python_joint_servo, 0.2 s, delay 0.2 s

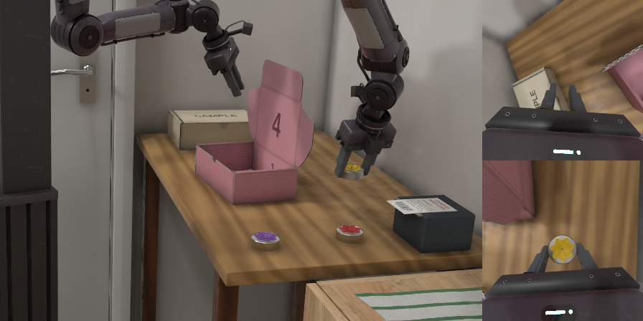R joints 70 34 -111 61 -38 18 -137, 558 -186 95, 7 40 -92, 99 -17 0, 53. L joints 7 10 11 91 -46 -66 -12, 567 278 178, 46 -8 -88, -69 -66 -30, 24. Torso joints 945. Base. Camera -569 -1399 581, 55 79 -28, 83 -55 6
right.servo_j([1.221, 0.590, -1.944, 1.060, -0.656, 0.315, -2.396])
right.gripper.move(0.053)
left.servo_j([0.123, 0.167, 0.200, 1.587, -0.811, -1.144, -0.215])
left.gripper.move(0.024)
torso.move(0.945)
base.move(0.000, 0.000, 0.000)

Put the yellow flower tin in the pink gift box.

right.servo_j([1.257, 0.789, -1.921, 1.430, -0.669, 0.143, -2.332])
right.gripper.move(0.049)
left.servo_j([0.122, 0.167, 0.201, 1.589, -0.812, -1.145, -0.214])
